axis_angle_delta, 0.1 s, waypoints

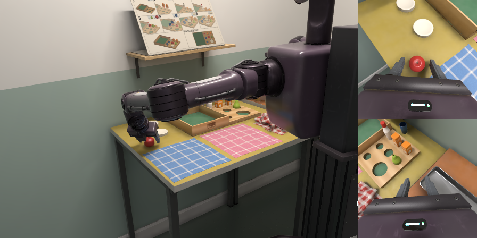R 657 -201 117, 32 56 -76, 87 -49 1, 41. L 415 490 30, 56 -32 -77, -49 -87 0, 66. Base. Camera -700 697 539, 89 -28 -35, -31 -95 -6

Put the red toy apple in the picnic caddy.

right position: 0.0 0.0 0.0; rotation: 0.81 0.46 -0.37 0.4
left position: -0.1 0.0 0.0; rotation: 0.23 -0.26 0.94 0.6; gripper: 5.0
base: 0.1 -0.1 0.0
